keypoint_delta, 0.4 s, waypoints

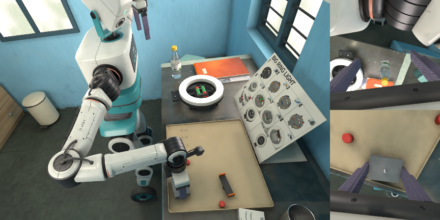R -29 761 324, 0 100 0, 23 0 -97, 77. L -169 447 1037, 0 100 0, -41 0 91, 128. Base. Camera 789, -8 71 70, 99 11 0

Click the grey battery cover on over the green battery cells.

R512473541503500490497500509 B500500500
